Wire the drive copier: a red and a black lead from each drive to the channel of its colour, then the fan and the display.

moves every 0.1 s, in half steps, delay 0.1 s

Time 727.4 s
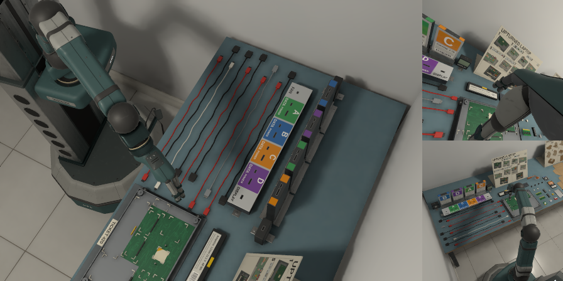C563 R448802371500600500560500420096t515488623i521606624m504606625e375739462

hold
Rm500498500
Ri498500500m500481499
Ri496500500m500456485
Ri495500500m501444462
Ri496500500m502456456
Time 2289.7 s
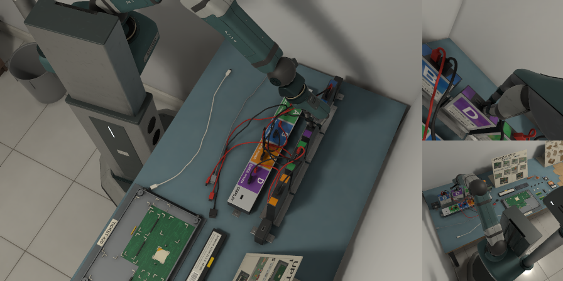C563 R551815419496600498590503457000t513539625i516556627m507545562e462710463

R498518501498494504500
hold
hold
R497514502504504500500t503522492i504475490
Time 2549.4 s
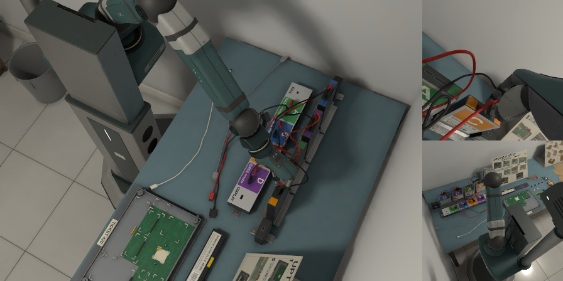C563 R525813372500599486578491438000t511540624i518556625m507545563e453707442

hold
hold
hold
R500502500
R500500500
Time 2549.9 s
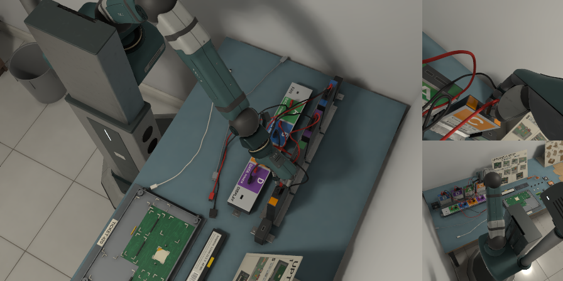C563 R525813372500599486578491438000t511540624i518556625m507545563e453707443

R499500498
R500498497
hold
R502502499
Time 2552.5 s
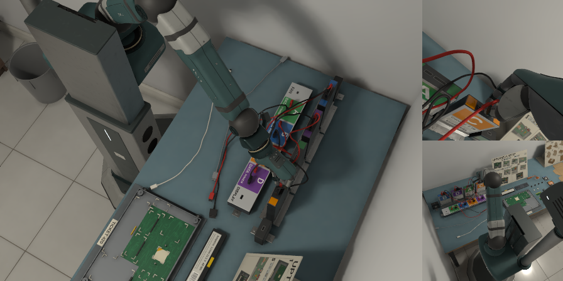C563 R525813371500599486578492438000t512540624i518556625m507545563e453706443

hold
R500502500
hold
R500504500
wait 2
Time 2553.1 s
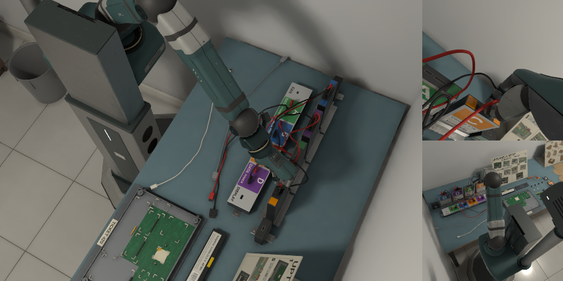C563 R525813371500599486578491438000t512540624i518556625m507545563e453707442

R498504501
hold
R497504500
R499504498
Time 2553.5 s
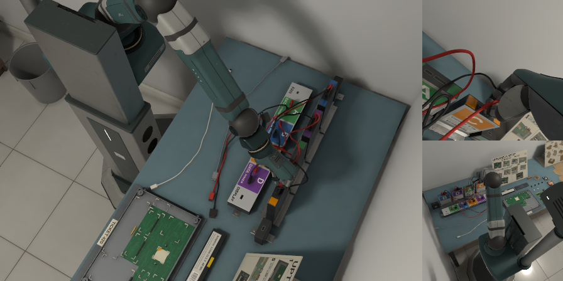C563 R525813371500599486578491438000t511540624i518556625m507545563e453707442

R500506500
hold
hold
hold
R498502501
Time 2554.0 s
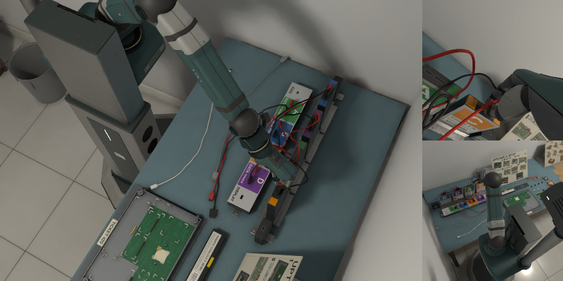C563 R525813371500599486578491438000t511540624i518556625m507545563e453707442

R500500500
R501498502
R504498502
hold
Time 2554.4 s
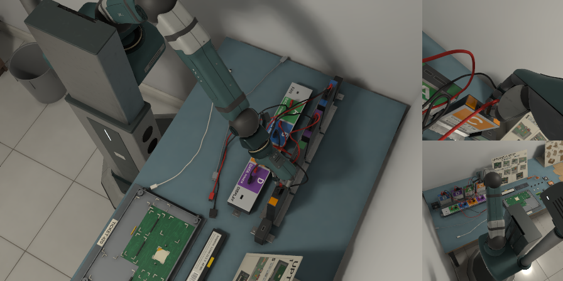C563 R525813372500599486578492438000t511540624i518556625m507545563e453707443

R500502500
hold
hold
hold
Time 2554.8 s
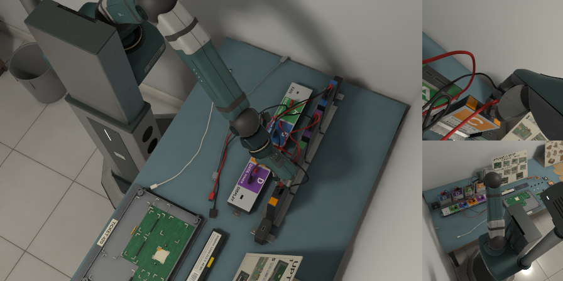C563 R525813372500599486578492438000t512540624i518556625m507545563e453707443

R501502502
hold
R501502502
hold
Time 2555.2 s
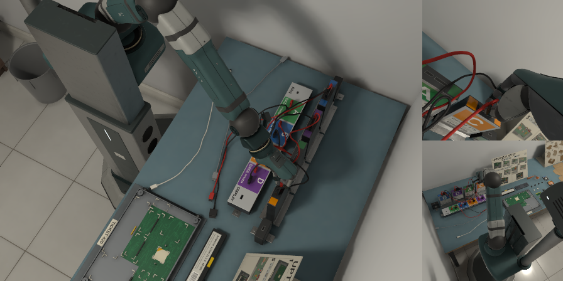C563 R525813372500599486578492438000t511540624i518556625m507545563e453707443

R498504501
hold
hold
R500504500
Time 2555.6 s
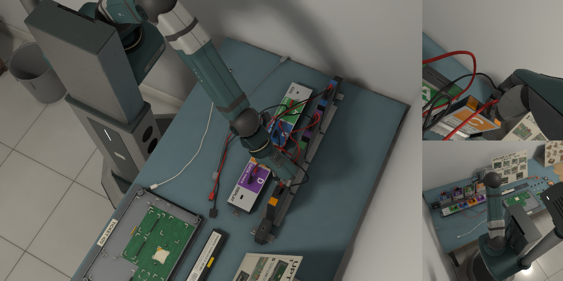C563 R525813372500599486578491438000t511540624i518556625m507545563e453707443

hold
R500506500
hold
hold
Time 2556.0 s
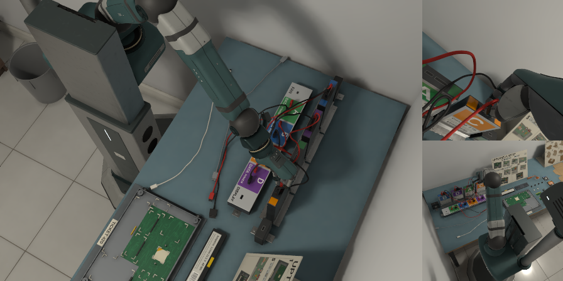C563 R525813372500599486578491438000t511540624i518556625m507545563e454707442

hold
R500502500
R500500500
R497498500
hold
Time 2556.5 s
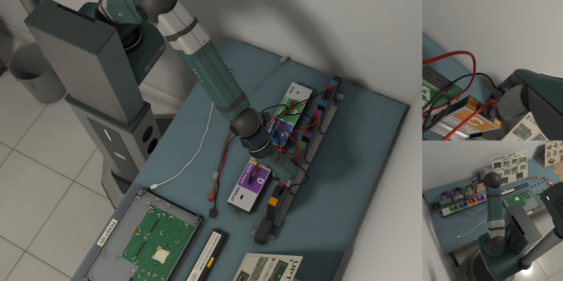C563 R525813372500599486578492438000t511540624i518556625m507545563e453707443

hold
hold
R500502500
hold
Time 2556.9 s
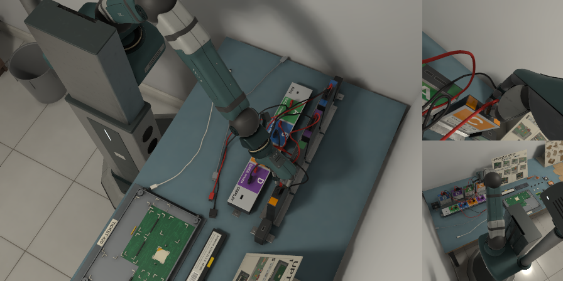C563 R525813372500599486578492438000t511540624i518556625m507545563e453707443

hold
R500502500
hold
R500504500
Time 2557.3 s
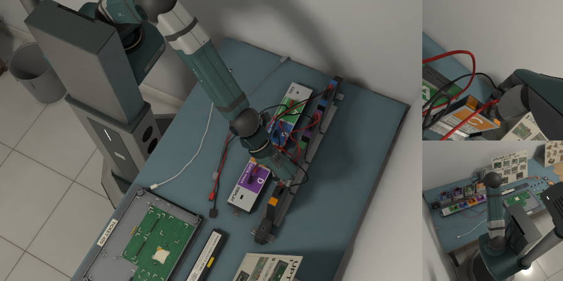C563 R525813372500599486578492438000t511540624i518556625m507545563e453707443

hold
R498504501
hold
hold
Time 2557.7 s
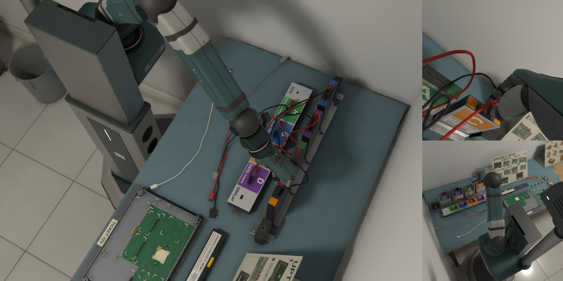C563 R525813372500599486578491438000t511540624i518556625m507545563e453707443

R499506498
R500506500
hold
hold
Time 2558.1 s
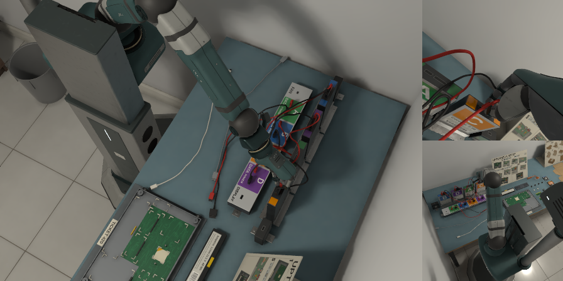C563 R525813372500599486578491438000t511540624i518556625m507545563e453707442

hold
hold
R501506502497496503500t505512496i500487495
R501506502494492505500t505511497i500489496
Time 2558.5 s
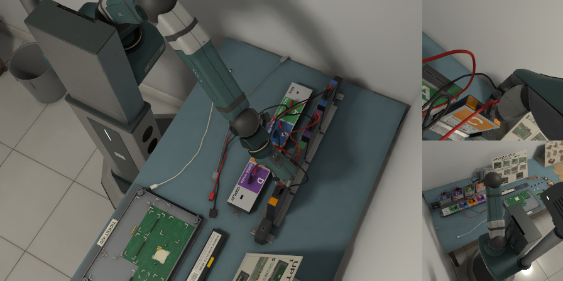C563 R525813372500599485579491439000t511540624i518556625m507545563e453707443

R500504503492490506500t505510497i500490496
R501504502492488506500t505509497i501491497
R501504502492488506500
R501502502492490506500t505508498i501492498
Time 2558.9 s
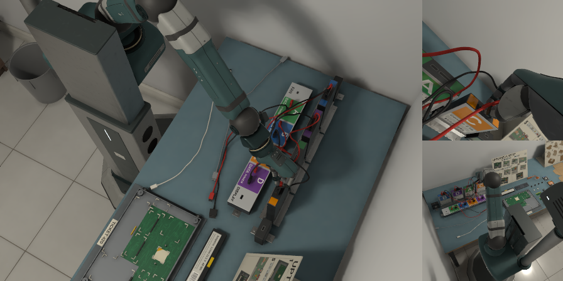C563 R525813372497598480584492446000t511539624i516556625m507545563e454707443

R501502502492490506500
R503502500491490505500
hold
R500502500498498501500
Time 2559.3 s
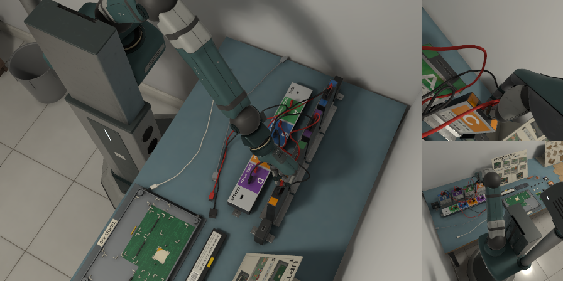C563 R525813372495597474587492452000t512539624i516556626m507545563e454706443

hold
Rm500499501
Rt504508498
R499498498
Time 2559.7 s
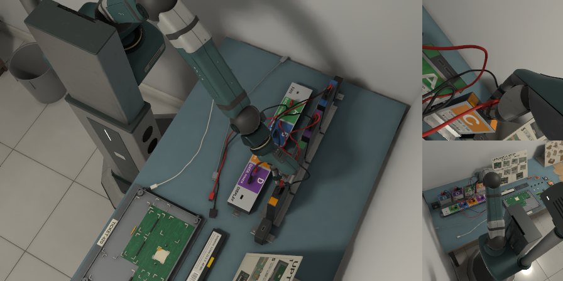C563 R525813372495597474588492452000t512539624i516556626m507544564e454706443

R499496498
R500494500
R500492500
hold
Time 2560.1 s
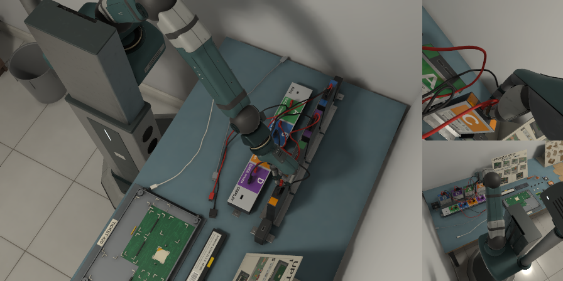C563 R525812372495597475588492452000t512538625i516556626m507544564e453706444

hold
hold
R476484502501500504500t504512496i502489496
R451470506502500509500m500501499
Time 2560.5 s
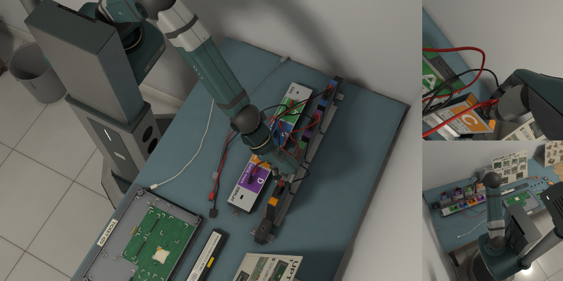C563 R524811372494597475588493452000t513538625i516556626m507544564e452705444

R437478508502500512500t503513496i502488496
R434498507502500512500
R443514503499500508500
R453516499
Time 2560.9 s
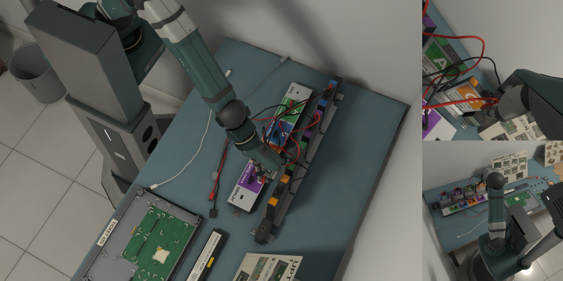C563 R510809374487596475588499453000t512539624i516556626m507545563e446699447

R460516499497500503500
R470512498497500503500
R484508500
R494502499
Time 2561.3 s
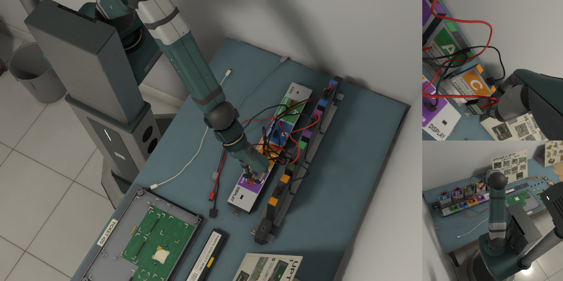C563 R504812374486595473588500452000t512539624i516556626m507545563e444699446

hold
hold
R533486499509504498500
R567474500515508496500
R580478500511508491500
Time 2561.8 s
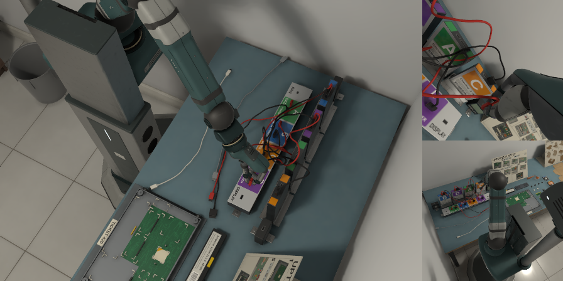C563 R509810374486596477587501451000t512539624i516556626m507545563e446700446

R571490499504508486500
R558500499500506484500
R546508499499504486500
R530516496498504491500
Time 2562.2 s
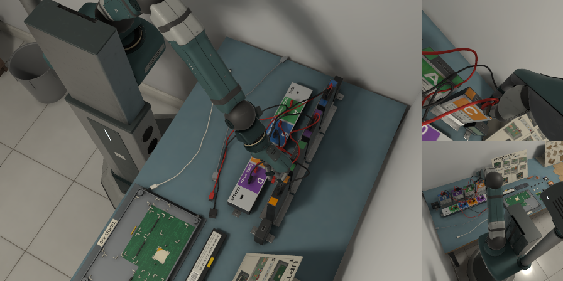C563 R523808373494598481584495446000t512539624i516556626m507545563e452704445

R512522493499502496500
hold
R499506498499500498500
hold
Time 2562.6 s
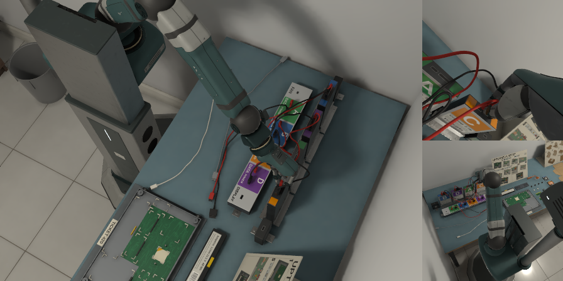C563 R525812372497598481583492445000t512539624i516556626m507545563e453706444

hold
R500500500
R500502500
R500504500
R500504500
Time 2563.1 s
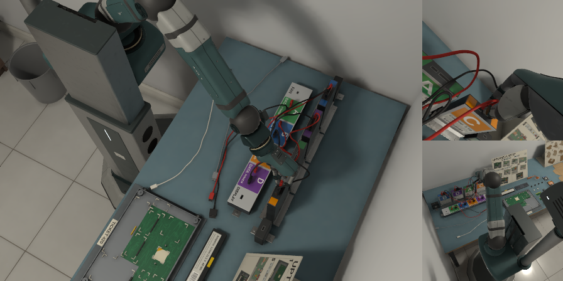C563 R525812372497598480583492445000t512539624i516556626m507545563e453706443

hold
hold
hold
R500500500498498501500
R501500502496496501500
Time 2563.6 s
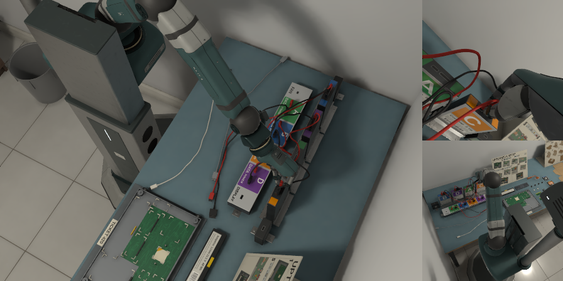C563 R525813372497598480583492445000t512539624i516556626m507545563e453706443

hold
hold
hold
R497498500
R496498501
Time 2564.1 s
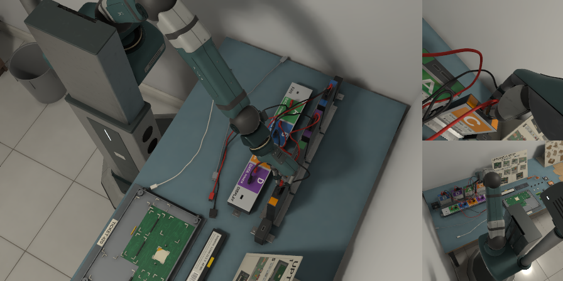C563 R526813372497598479584491447000t512539624i516556626m507545563e453706443

R497500503
R498502501
R500502500
hold
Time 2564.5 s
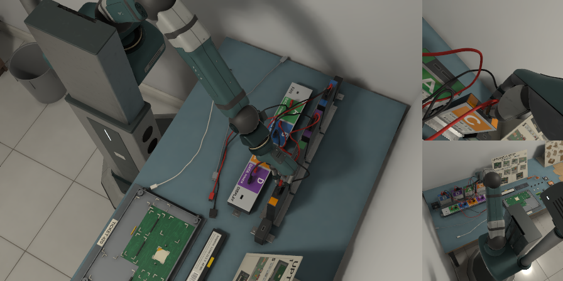C563 R525813372497598478584491447000t512539624i516556626m507545563e453706444

hold
R500502500
hold
R500504500
R498506501
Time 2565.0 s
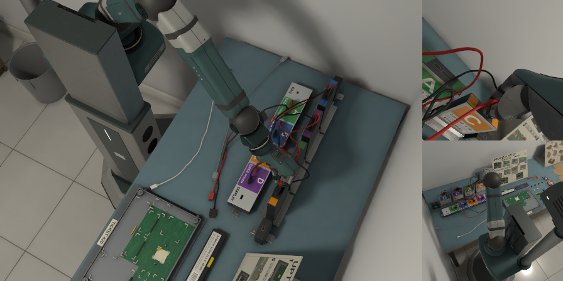C563 R525813372497598478584491447000t512539624i516556626m507545563e453706443

hold
hold
hold
R500500500
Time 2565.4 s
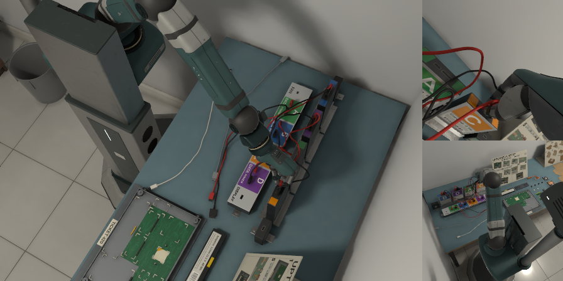C563 R525813372497598478584491447000t512539624i516556626m507545563e453706443

R500498500
R500496500
R500496500
hold
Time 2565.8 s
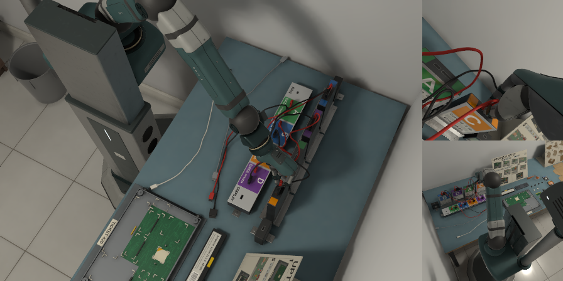C563 R525813372497598479584491447000t512539624i516556626m507545563e453706444

R502502499
hold
hold
hold
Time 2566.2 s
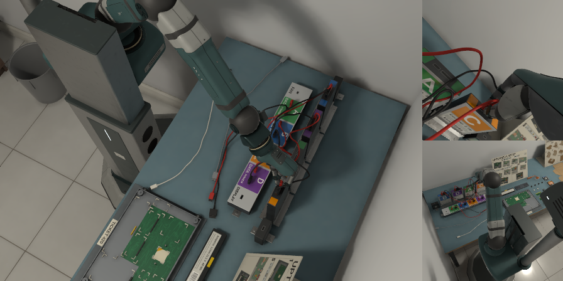C563 R525813372497598479584491447000t512539624i516556626m507545563e453706443

R500500503
R500502503
R498504501
R500506500
hold
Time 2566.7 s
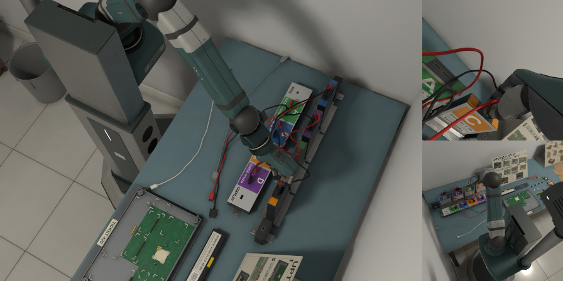C563 R525813372497598478584491447000t512539624i516556626m507545563e453706443

hold
hold
R498500501
R500498500
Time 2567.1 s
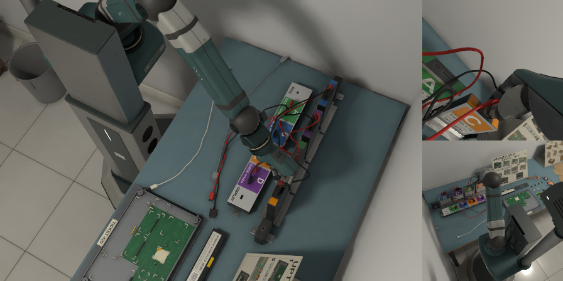C563 R525813372497598478584491447000t512539624i516556626m507545563e453706443

R502496499
hold
hold
R500502500
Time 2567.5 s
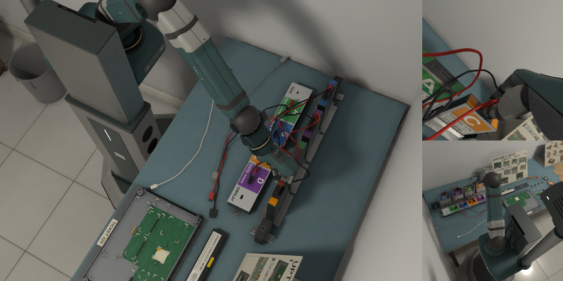C563 R525813372497598479584491447000t512539624i516556626m507545563e453706443

hold
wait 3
R500502500
R500504500
R500506500
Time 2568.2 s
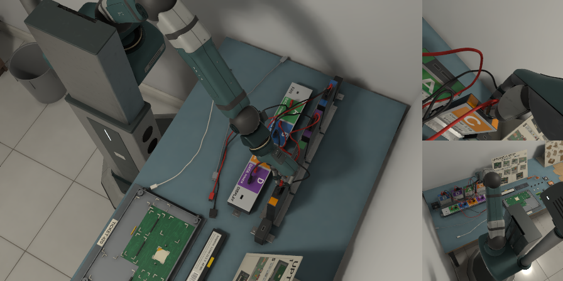C563 R525813372497598479584491447000t512539624i516556626m507545563e454706443

hold
hold
R500500500
R500496500
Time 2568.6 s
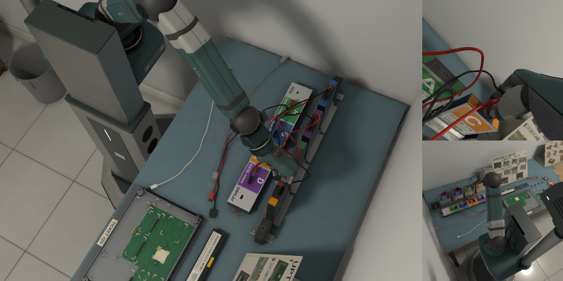C563 R525813372497598478584491447000t512539624i516556626m507545563e454706443

R500494500
hold
R502498499
R502502499
